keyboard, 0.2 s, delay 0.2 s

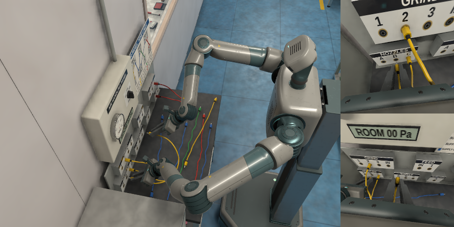R -146 1275 981, -70 71 8, 23 11 97, 16. L -253 1436 807, -68 71 19, 26 -1 97, 15. Base. Camera 1515, -3 75 66, 100 4 0

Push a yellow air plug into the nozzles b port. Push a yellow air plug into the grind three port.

R> x16 L> a13 f1 w3 x15
